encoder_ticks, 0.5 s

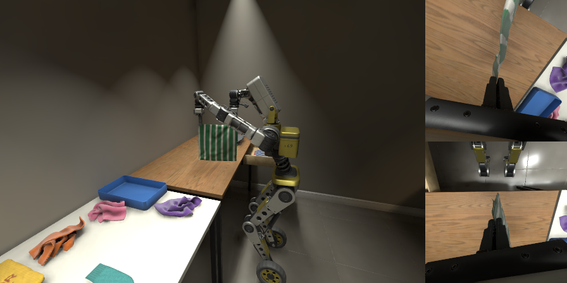R joints 143 15 -99 97 -39 91 64, 300 -4 1171, 0 0 -100, -24 97 0, 3. L joints 118 -3 -93 29 -72 113 48, 540 55 1171, 0 0 -100, -24 97 0, 3. Torso joints 373. Base. Camera -35 1211 1430, 37 -88 -29, -93 -38 -3
3679,2223,919,3152,1608,3085,2773,3,3390,2015,993,2373,1226,3329,2600,3,373,0,0,2048

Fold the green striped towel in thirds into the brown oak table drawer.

3679,2225,919,3154,1608,3085,2772,6,3390,2007,993,2360,1225,3331,2589,5,373,11,-1,1924
